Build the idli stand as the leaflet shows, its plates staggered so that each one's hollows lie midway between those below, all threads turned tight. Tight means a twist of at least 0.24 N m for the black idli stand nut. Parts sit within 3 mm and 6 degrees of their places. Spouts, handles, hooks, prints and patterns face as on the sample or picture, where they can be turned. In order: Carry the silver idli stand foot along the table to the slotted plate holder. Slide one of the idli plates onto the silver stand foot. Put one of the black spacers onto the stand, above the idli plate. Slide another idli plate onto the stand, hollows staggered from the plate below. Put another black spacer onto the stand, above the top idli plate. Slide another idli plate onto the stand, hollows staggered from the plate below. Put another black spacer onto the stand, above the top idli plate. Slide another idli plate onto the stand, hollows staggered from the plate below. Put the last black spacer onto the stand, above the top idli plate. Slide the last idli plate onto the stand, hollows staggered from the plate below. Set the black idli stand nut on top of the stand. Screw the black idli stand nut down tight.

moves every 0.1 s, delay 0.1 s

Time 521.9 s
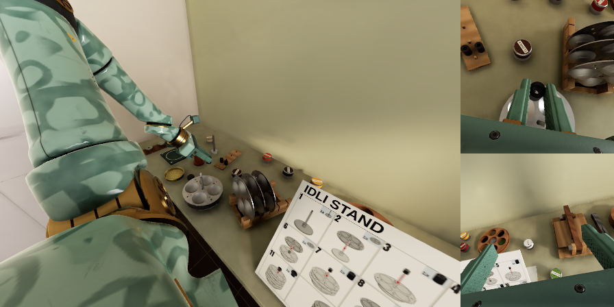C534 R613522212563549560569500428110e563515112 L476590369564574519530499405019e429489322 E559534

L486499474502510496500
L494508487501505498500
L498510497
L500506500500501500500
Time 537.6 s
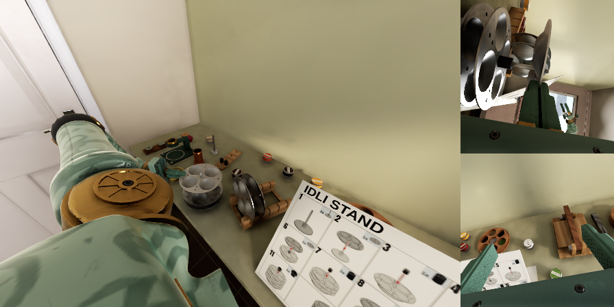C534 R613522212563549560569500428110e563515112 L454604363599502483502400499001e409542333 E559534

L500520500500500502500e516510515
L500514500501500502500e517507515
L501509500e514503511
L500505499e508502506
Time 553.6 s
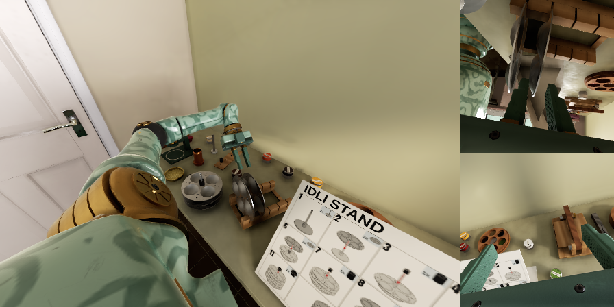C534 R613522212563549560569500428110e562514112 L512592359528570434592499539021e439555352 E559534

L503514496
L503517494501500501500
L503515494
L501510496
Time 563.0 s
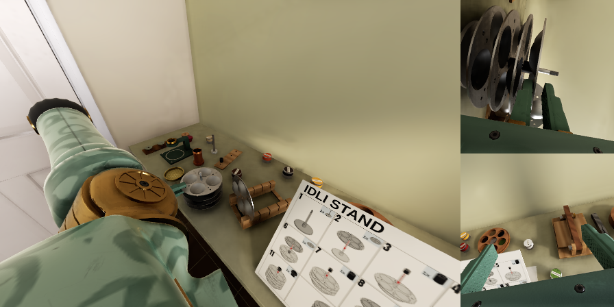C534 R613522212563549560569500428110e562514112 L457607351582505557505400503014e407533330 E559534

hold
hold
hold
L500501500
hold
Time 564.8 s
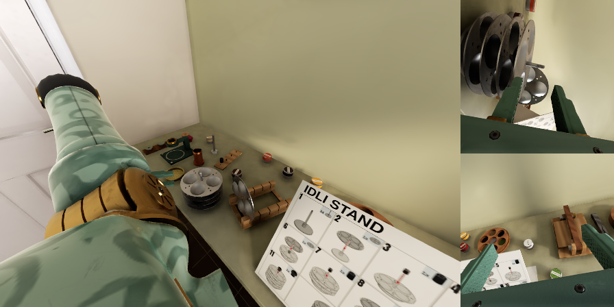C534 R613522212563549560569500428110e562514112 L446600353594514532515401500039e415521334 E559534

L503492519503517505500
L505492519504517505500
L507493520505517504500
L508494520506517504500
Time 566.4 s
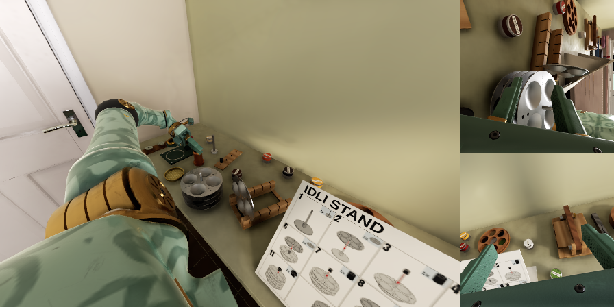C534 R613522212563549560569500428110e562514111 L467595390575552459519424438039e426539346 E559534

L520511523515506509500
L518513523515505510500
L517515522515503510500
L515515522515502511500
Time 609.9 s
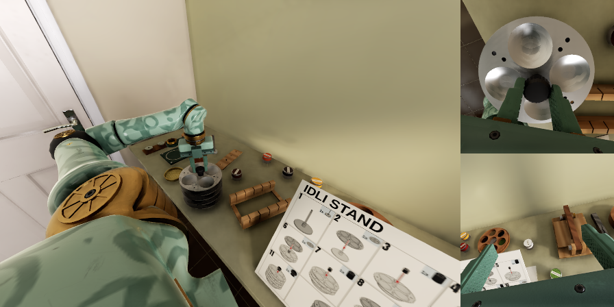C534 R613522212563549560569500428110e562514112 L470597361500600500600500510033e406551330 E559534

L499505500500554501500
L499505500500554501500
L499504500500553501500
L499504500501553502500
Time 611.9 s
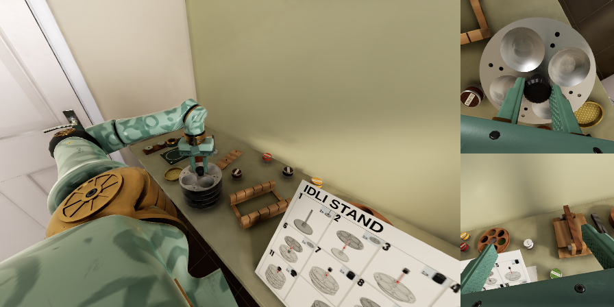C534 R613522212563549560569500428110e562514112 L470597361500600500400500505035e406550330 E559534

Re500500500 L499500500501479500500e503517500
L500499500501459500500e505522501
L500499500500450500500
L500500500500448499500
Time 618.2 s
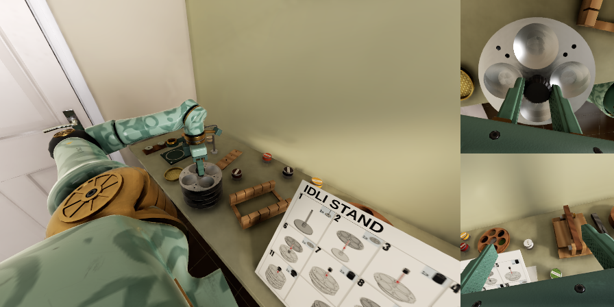C534 R613522212563549560569500428110e562514112 L470597361500600500525499403033e406551329 E559534

L499505500501553501500
L499505500501552501500
L499505500501552501500
L499504500501553501500
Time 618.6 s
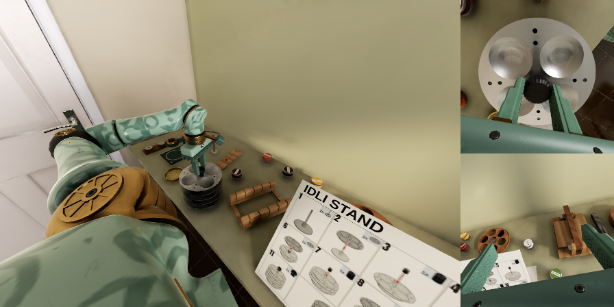C534 R613522212563549560569500428110e562514112 L470597361500600499457499410033e406551330 E559534

L499505500501553501500
L499505500501552500500
L499505500500552500500
L499504500500541500500
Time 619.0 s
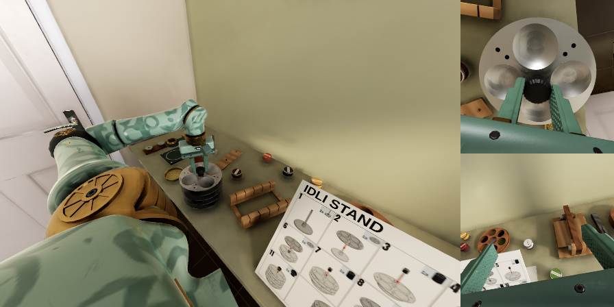C534 R613522212563549560569500428110e562514112 L470598361500600500402500478033e406550330 E559534

L499504500500520500500
hold
hold
L499500500500500500515
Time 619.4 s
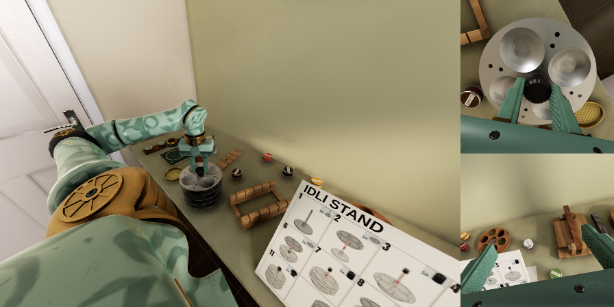C534 R613522212563549560569500428110e562514112 L470597361500600500400500505033e406551330 E559534

L499499500500496500500e500505500
Re500500500 L499499501500478500500e503517501
L500499500500459500500e505523501
L500500500500450500500
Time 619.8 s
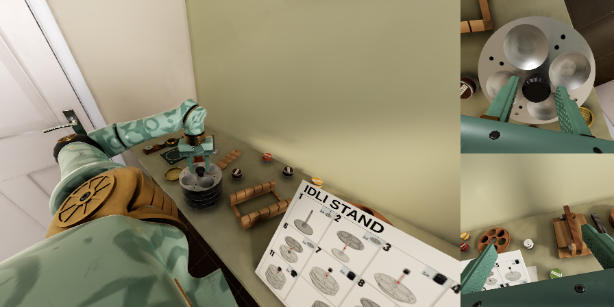C534 R613522212563549560569500428110e562514112 L470597361500600500402500483048e406554329 E559534

L499500499500448500500
L499500499500449500500
L500500500500449500500
L500500500500449500500
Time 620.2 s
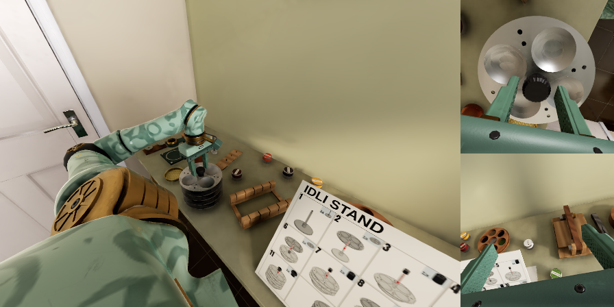C534 R613522212563549560569500428110e562514112 L470598361499600500443499418048e408560329 E559534

L500500500501449500500e501504500
L500500500501449499500
L500499500500449499500e500500500
L500499500500449500500e498497500
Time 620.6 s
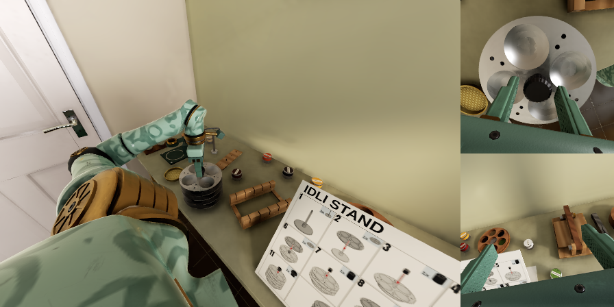C534 R613522212563549560569500428110e562514112 L470597361500600500518500402048e408563329 E559534

L500500500500448500500e501499501
L500500499500448500500e500501500
L499500500500449500500e498499499
L500499500501449499500e499499499
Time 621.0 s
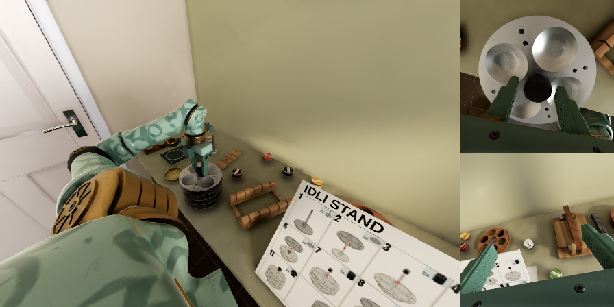C534 R613522212563549560569500428110e562514112 L470597361499600500582500443048e408563330 E559534

L500500500501449500500
L500500500500449500500e501500501
L500500500500449499500e499496500
L500500499500449499500
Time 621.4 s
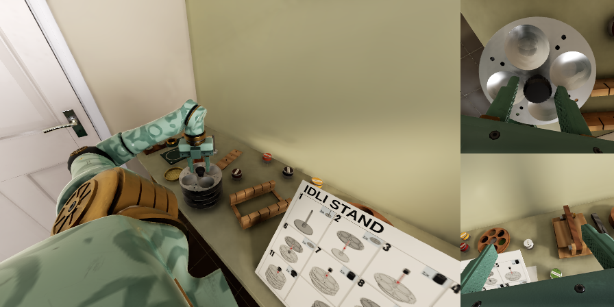C534 R613522212563549560569500428110e562514112 L470597361499600500598501518048e408563330 E559534

L499499499500448500500e500501500
L500499500500448500500e500497501
L500500500500449500500e499498500
L500500500500449499500e501501500
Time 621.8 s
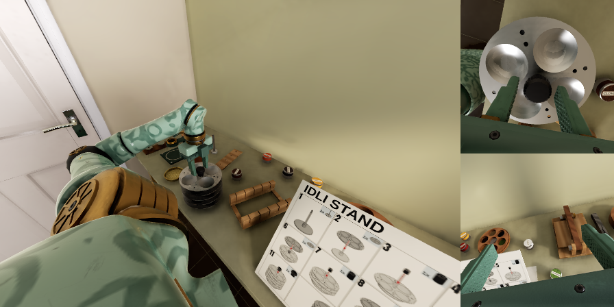C534 R613522212563549560569500428110e562514112 L470597361499600500564500577048e408562329 E559534

L500500500500449499500e499501499
L500500500500449500500e499499500
L500500500500449500500e499499500
L499500500500449500500
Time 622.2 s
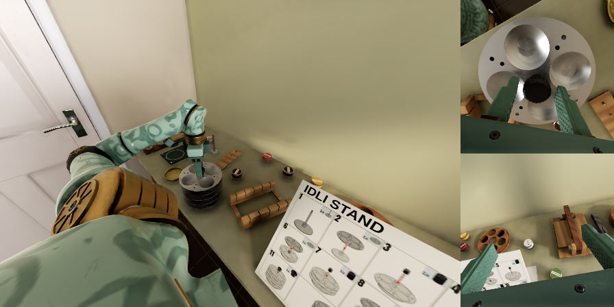C534 R613522212563549560569500428110e562514112 L470597361499600500481500598048e408562329 E559534

L499499499500451500500e501503500
L500499500500465499500
L500500500500481499460
L500500500500491500460
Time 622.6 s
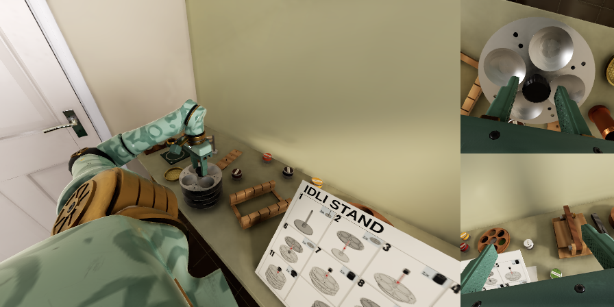C534 R613522212563549560569500428110e562514112 L470597361499600500430500572048e409564329 E559534

L500500500500497500467
hold
L499500500500500500500
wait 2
L499501500500512500500
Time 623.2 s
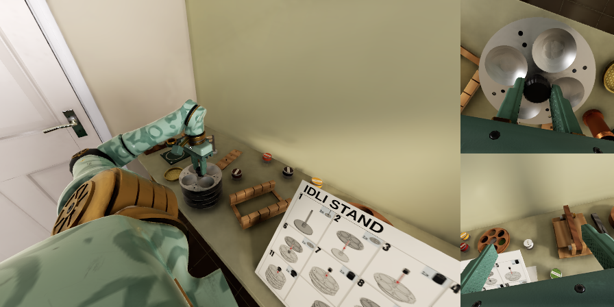C534 R613522212563549560569500428110e562514112 L470597361499600500424499566033e409564329 E559534

L500504500500534500500
L500507500500548500500
L499508500500552501500
L499509500500553501500
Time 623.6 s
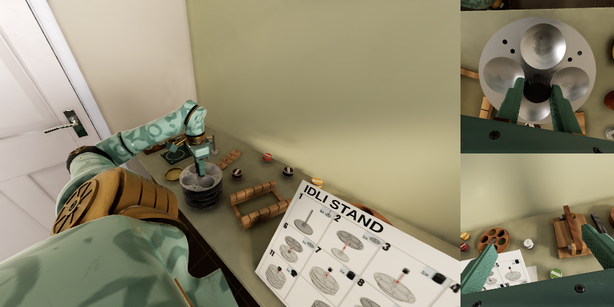C534 R613522212563549560569500428110e562515112 L470598362500600500459500591033e408562330 E559534

L499509500500553501500
L499509500500553501500
L500509500500554502500
L500509500500554502500
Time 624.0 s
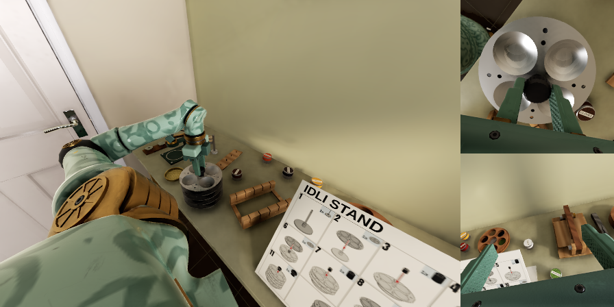C534 R613522212563549560569500428110e562515112 L470598362500600500536500593033e407557330 E559534

L500509499500553501500
L500509499500553501500
L500509499499553501500
L500509499499553501500
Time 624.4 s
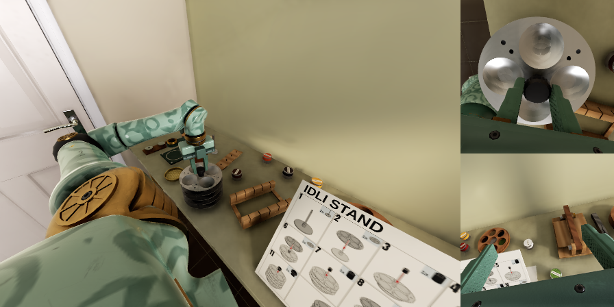C534 R613522212563549560569500428110e562515112 L470598362500600501592500538033e406553330 E559534

L499509499499553501500
L499509499499554501500
L499509499500553502500
L499509499500553502500
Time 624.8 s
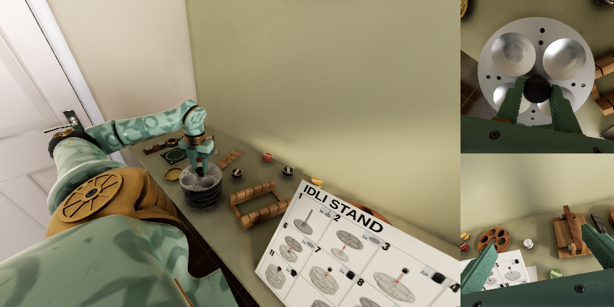C534 R613522212563549560569500428110e562514112 L470598362501600500592499460033e405551329 E559534

L499509499500553502500
L499509499500553502500
L499509500500553502500
L499510500500553502500
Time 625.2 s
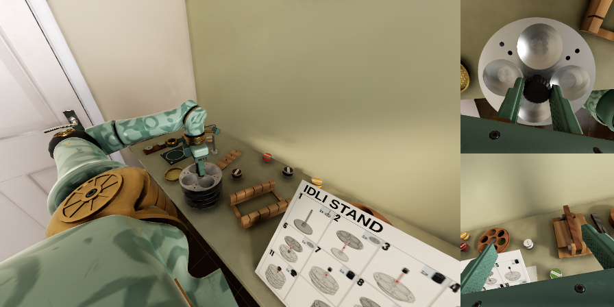C534 R613522212563549560569500428110e562514112 L470598362500600501536500407033e405551330 E559534

L499509500500553501500
L499509500500554501500
L499510500500554501500
L499510500500553501500
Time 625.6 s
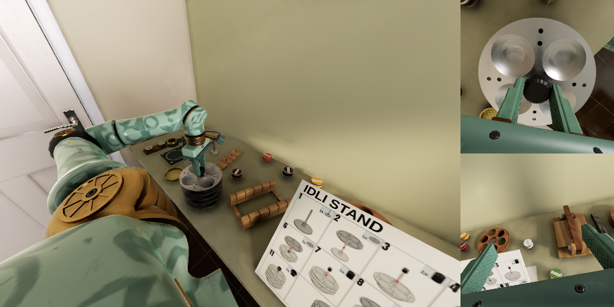C534 R613522212563549560569500428110e562515112 L470598362500600500457500410033e406551330 E559534

L499509500500553501500
L499509500500553501500
L499509500500553501500
L499509501500541501500
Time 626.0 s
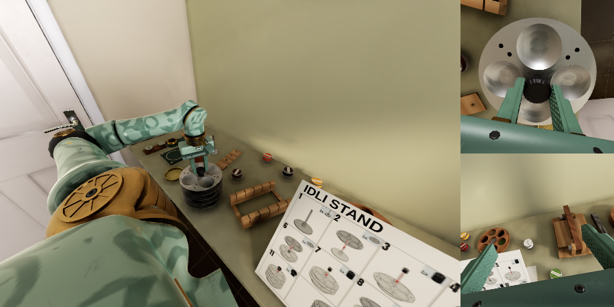C534 R613522212563549560569500428110e562515112 L470598361500600500405500468033e406551330 E559534

L499509501500520501500
hold
hold
L500500501
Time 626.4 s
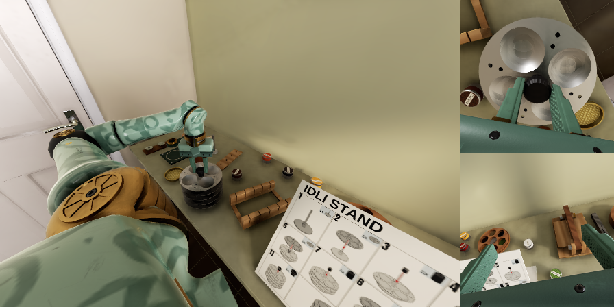C534 R613522212563549560569500428110e562515112 L470598362501600500400501504033e405551330 E559534

L500498501500500501514
L500498500e502503502
Le502504502
hold
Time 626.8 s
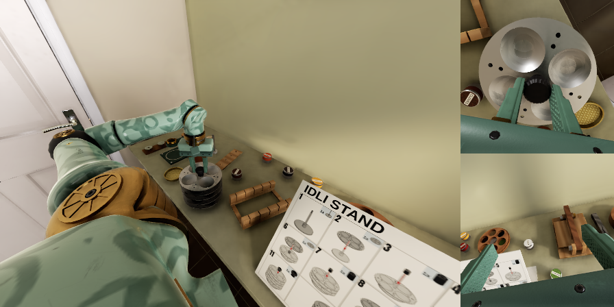C534 R613522212563549560569500428110e562514111 L470597361500600500400500504033e405551329 E559534

hold
hold
hold
L499500500
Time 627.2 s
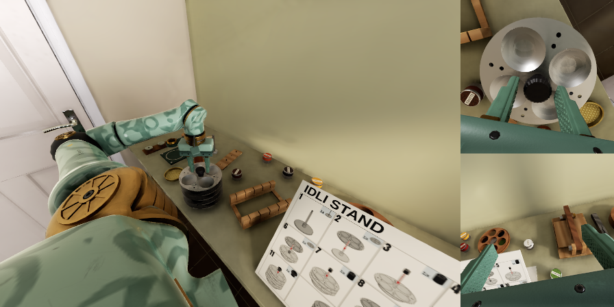C534 R613522212563549560569500428110e562514112 L470597361500600500400500504047e406552329 E559534

L499500500500497500500
Re500500500 L499500500500479500500e503514501
L500500500500459500500
L500500500500450500500
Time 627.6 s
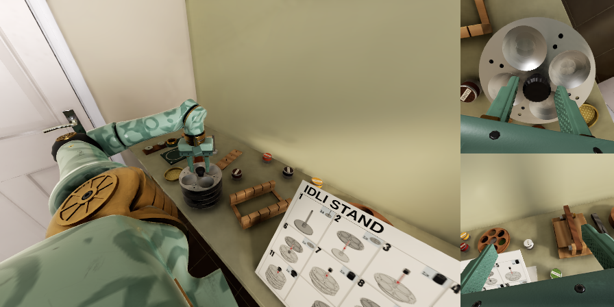C534 R613522212563549560569500428110e562514112 L470597361500600500400500491047e406554329 E559534

L499500500500449500500e503513500
L500500499500449500500
L500500499500449499500
L500500500500449499500
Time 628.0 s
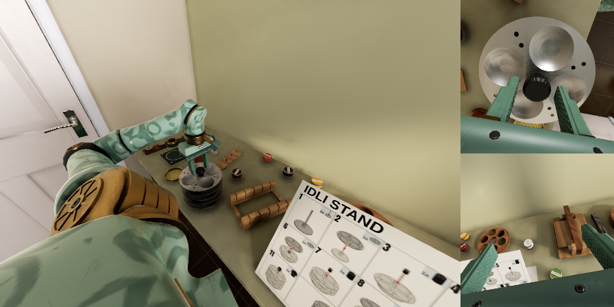C534 R613522212563549560569500428110e562514112 L470597361499600500435499424047e408560330 E559534

L500499500500449500500e500503500
L499500500500449500500
L500500500500449500500e499499500
L500500500500449500500e498496500
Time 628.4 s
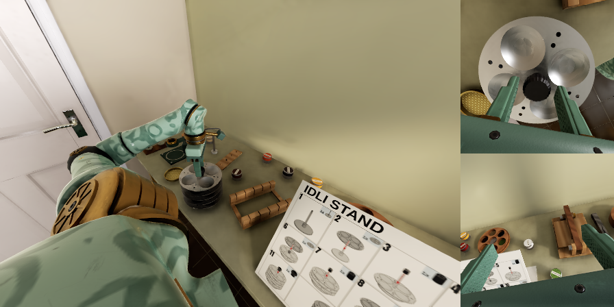C534 R613522212563549560569500428110e562514112 L470597361499600500498500400047e409563330 E559534

L500499500500449500500
L500499500500449500500e500502500
L500500500501449500500e498499499
L500500499501449500500e498498499
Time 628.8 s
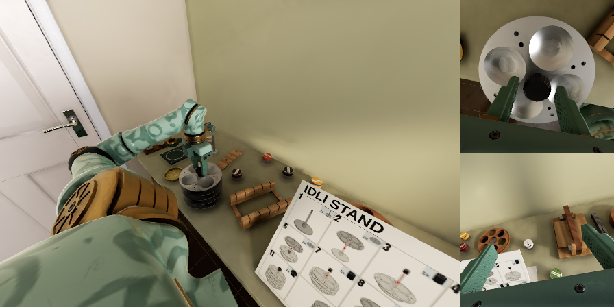C534 R613522212563549560569500428110e562514112 L470597361499600499576500435047e409563330 E559534

L500500500500449499500e499500499
L499500500500449499500e501500500
L499500500500449500500e500500500
L500500500500449500500e499499500
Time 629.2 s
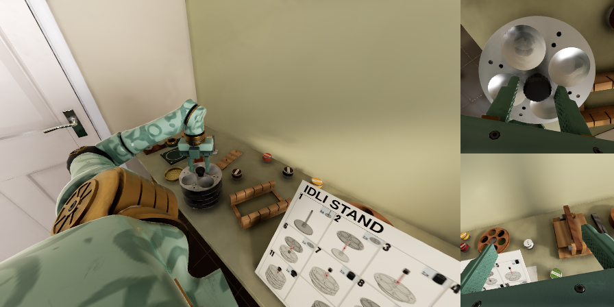C534 R613522212563549560569500428110e562514112 L470597361500600500600500508047e408562329 E559534

L500500500500449500500
L500499499500449500500e500501500
L500499500500449499500e500498500
L500500500500449499500e498498499
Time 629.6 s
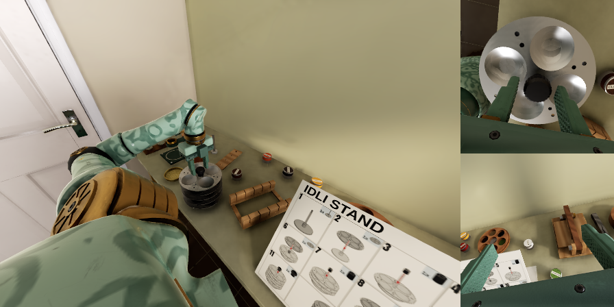C534 R613522212563549560569500428110e562514111 L470597361499600500565501576047e408563329 E559534

L500500500500448500500e499499500
L500500499500448500500e502501501
L500500500500449500500e500501500
L499500500500449500500
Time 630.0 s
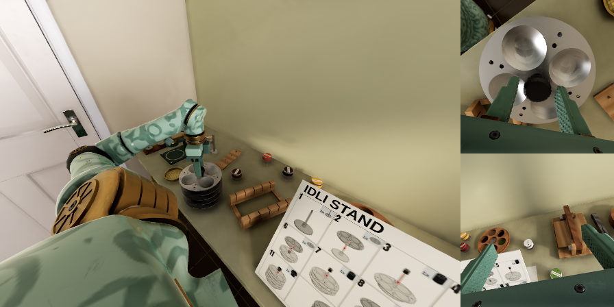C534 R613522212563549560569500428110e562514112 L470597361499600500491500600047e408562329 E559534

L500499500500452500500e499500500
L500499500500465499500
L500500499500480500460
L500500499500491500460
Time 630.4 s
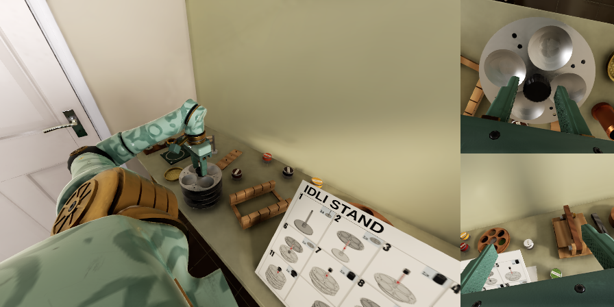C534 R613522212563549560569500428110e562514112 L470597361499600500434500575047e408563330 E559534

L500500500500498500462
L500500500500500500500
hold
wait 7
L500502500500512500500
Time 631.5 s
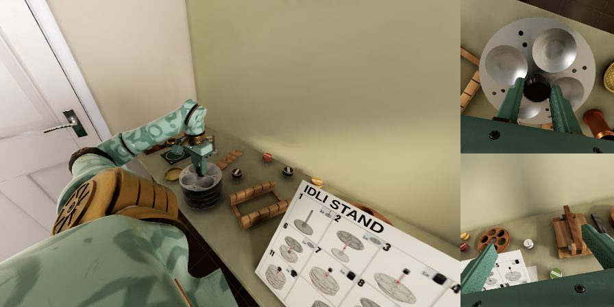C534 R613522212563549560569500428110e562514112 L470597361499600500425500566033e409563330 E559534

L500505500500533500500
L500507500500548500500
L500508500500553501500
L500508500500553501500
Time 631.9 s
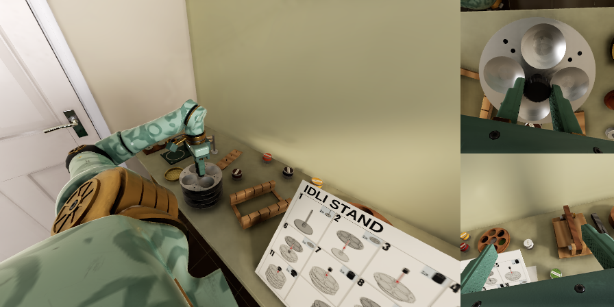C534 R613522212563549560569500428110e562514112 L470597362500600500459500591033e408561330 E559534

L500509500500553501500
L500509500500553501500
L500509499500553501500
L500509499500546501500
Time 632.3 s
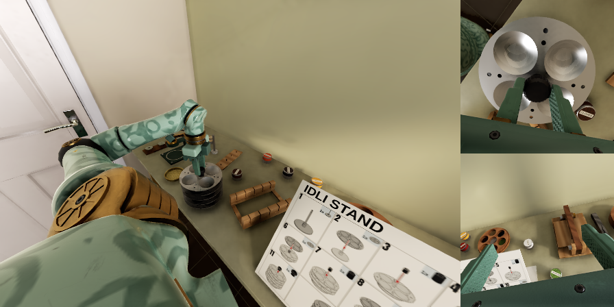C534 R613522212563549560569500428110e562514112 L470597362500600500537500593033e407556330 E559534

L500501501500486500500
R500500501
hold
hold
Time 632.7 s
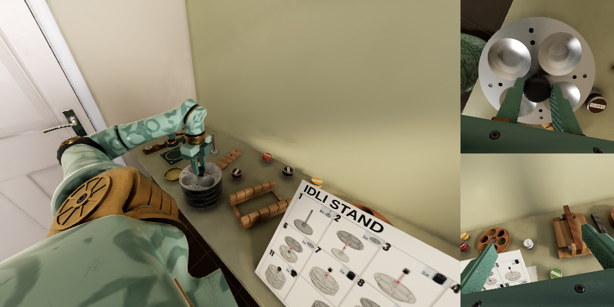C534 R613522212563549560569500428110e562514112 L469597362499600501545500589033e407556330 E559534

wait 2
L500504500
L500507500500502499500
L499510500499508499500
L499511500499515500500
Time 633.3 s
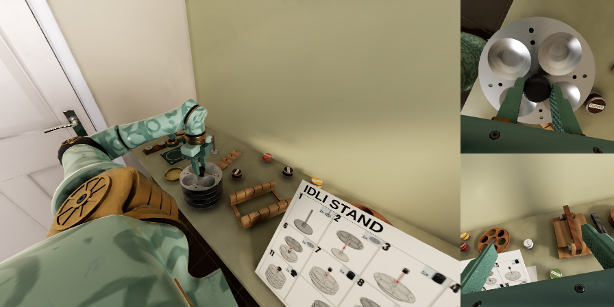C534 R613522212563549560569500428110e562515112 L470597362500600501545500589033e407556330 E559534

L499512500500518501500
L499513500500517501500
L499513500499513500500
L499513500499509500500
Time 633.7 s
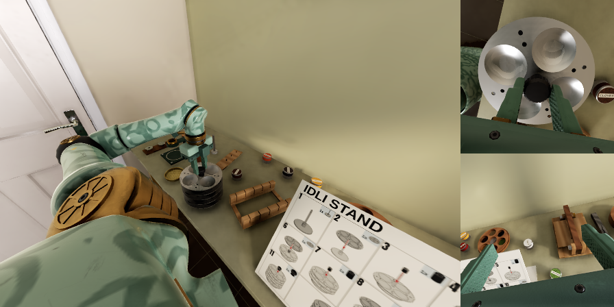C534 R613522212563549560569500428110e562515112 L470598362500600501563499578033e407555330 E559534

L499513500499508500500
L499514500499508500500
L499513500499507501500
L499513500499507501500
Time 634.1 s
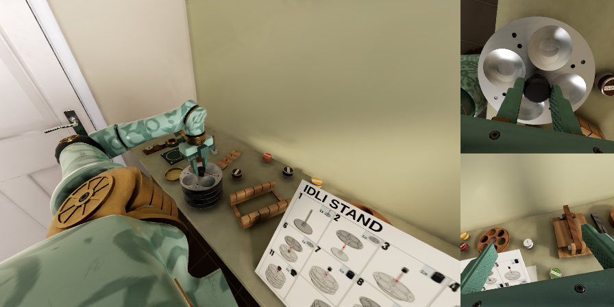C534 R613522212563549560569500428110e562515112 L470598362500600501570499571033e406555330 E559534

L499513500499508500500
L499514500499508500500
L499513500499507500500
L499513500499507500500
